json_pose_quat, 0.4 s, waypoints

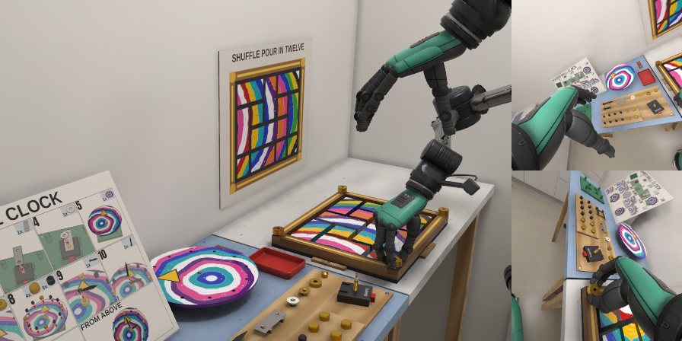R 373 62 53, 0 0 -100, 73 68 0, 17, tips 15 29 124, 24 60 125, 6 62 126, -10 43 56, -22 42 51. L 377 309 386, 0 0 -100, -100 0 0, 96, tips 15 12 123, 21 -106 124, 4 -106 125, -13 -107 122, -28 -104 102. Base. Camera 364 1119 574, 26 -91 -32, -96 -28 1
{"right": {"position": [0.373, 0.062, 0.053], "rotation": [0.000, 0.401, 0.916, -0.002], "gripper": 0.017, "thumb": [0.015, 0.029, 0.124], "index": [0.024, 0.060, 0.125], "middle": [0.006, 0.062, 0.126], "ring": [-0.010, 0.043, 0.056], "little": [-0.022, 0.042, 0.051]}, "left": {"position": [0.377, 0.309, 0.386], "rotation": [0.000, -0.707, 0.707, 0.001], "gripper": 0.096, "thumb": [0.015, 0.012, 0.123], "index": [0.021, -0.106, 0.124], "middle": [0.004, -0.106, 0.125], "ring": [-0.013, -0.107, 0.122], "little": [-0.028, -0.104, 0.102]}, "base": [0.000, 0.000, 0.000]}

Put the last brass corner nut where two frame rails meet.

{"right": {"position": [0.374, 0.062, 0.047], "gripper": 0.002, "thumb": [0.016, 0.045, 0.120], "index": [0.023, 0.054, 0.123], "middle": [0.006, 0.054, 0.123], "ring": [-0.011, 0.043, 0.056]}, "left": {"position": [0.376, 0.309, 0.386]}}
